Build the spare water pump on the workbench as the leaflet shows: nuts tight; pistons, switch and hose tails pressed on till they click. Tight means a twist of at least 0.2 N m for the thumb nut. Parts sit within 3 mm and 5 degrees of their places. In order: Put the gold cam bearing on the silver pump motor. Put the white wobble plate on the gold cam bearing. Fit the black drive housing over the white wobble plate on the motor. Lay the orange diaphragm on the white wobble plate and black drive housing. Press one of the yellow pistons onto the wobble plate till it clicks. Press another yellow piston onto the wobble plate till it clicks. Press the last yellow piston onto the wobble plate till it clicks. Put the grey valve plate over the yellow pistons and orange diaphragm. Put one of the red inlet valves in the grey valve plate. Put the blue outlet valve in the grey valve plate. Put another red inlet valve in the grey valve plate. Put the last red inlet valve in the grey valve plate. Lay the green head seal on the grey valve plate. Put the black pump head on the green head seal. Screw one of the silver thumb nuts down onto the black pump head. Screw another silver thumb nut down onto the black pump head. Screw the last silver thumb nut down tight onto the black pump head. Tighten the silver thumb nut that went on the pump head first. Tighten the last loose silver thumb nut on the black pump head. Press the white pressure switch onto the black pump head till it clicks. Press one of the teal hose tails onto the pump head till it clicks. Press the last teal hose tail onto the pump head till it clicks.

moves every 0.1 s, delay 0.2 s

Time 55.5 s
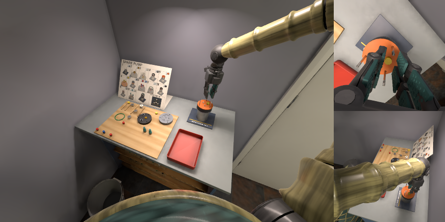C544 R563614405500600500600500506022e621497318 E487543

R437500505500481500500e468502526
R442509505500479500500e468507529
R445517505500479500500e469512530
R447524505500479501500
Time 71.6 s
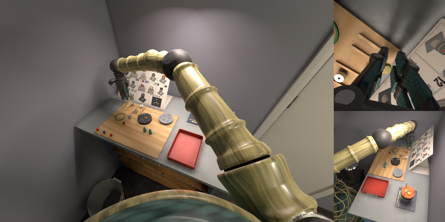C544 R425644439500600500506500600010e511554364 E487543

R544484490499509500500e542470500
R520493495499505500500
hold
R498501500
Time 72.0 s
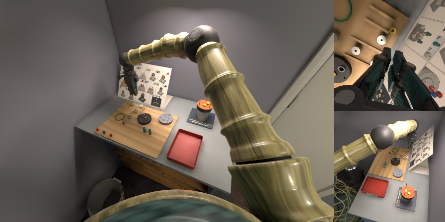C544 R442634435500600501519499598007e530536364 E487543

hold
hold
hold
hold
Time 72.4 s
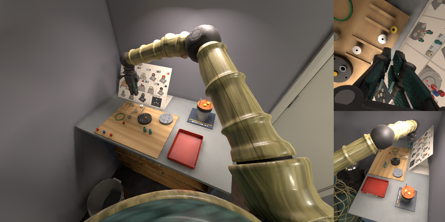C544 R443634435500600500520500598007e531536364 E487543

R496503500500500500540
R491506499500500500540
R483511499500500500540
R477516499500500500529
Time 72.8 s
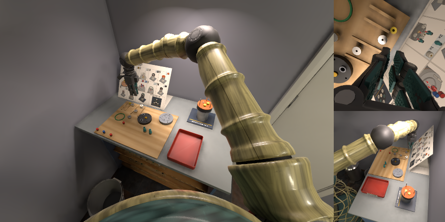C544 R442635435500600500520500598019e531536364 E487543

R477517499
R480514499
R486509499
R491505500
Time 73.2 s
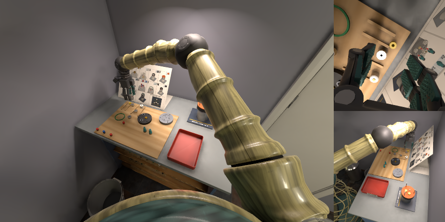C544 R433641434500600500520500598060e523542364 E487543

R496502500
hold
R500500500500501500500
hold
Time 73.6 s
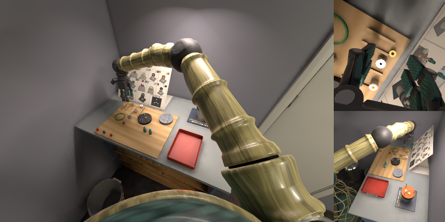C544 R429643434500600500520500598060e518545364 E487543

hold
R499503502501503503474
R497507504503506507500
R495510506504510512500e522502506
